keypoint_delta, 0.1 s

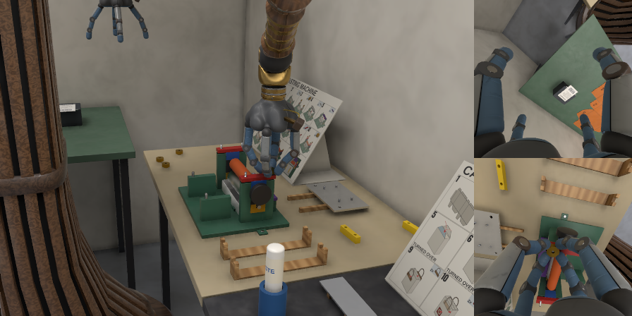R 94 448 1127, 0 100 -1, -96 0 28, 23, tips 0 -20 179, 20 0 179, 0 22 179, -22 0 179. L -468 222 1949, 0 100 0, 31 0 -95, 195, tips 0 110 179, 110 0 179, 0 -110 179, -110 0 179. Base. Camera 605, 1 35 94, 100 -2 0

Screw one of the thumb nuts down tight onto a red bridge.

R500500500482500505516500495t500515491i476500486m500476486r525500485 L500500500 B500500500
